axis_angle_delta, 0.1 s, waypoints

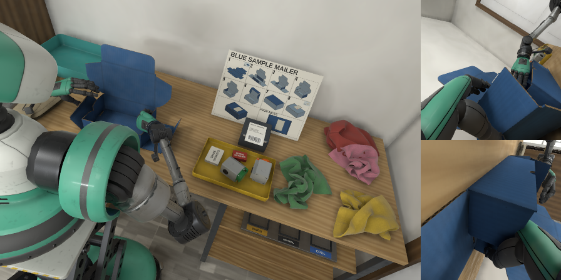R 534 -128 40, 86 -8 -50, 6 100 -5, 0, tips 16 42 123, 21 56 125, 4 55 125, -12 55 121, -27 54 109. L 516 129 102, 35 -72 -60, 4 65 -76, 96, tips 14 15 122, 21 -105 124, 4 -106 126, -13 -107 122, -28 -104 102. Base. Camera -229 -397 854, 67 1 -75, 17 -98 14

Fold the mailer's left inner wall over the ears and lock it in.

right position: 0.0 -0.2 -1.0; rotation: -0.17 -0.99 0.04 0.7; thumb: 0.1 1.8 -0.8; index: -0.1 -1.0 -0.4; middle: 0.0 -0.4 -0.2; ring: 0.0 -0.1 0.0; little: 0.0 0.1 0.0
left position: -0.1 -2.5 1.5; rotation: -0.97 -0.16 0.17 3.4; thumb: 0.2 -0.4 0.2; index: 0.0 -0.1 0.0; middle: 0.0 0.0 0.0; ring: 0.0 0.1 0.0; little: 0.0 -0.1 0.0
base: 0.0 0.0 0.0
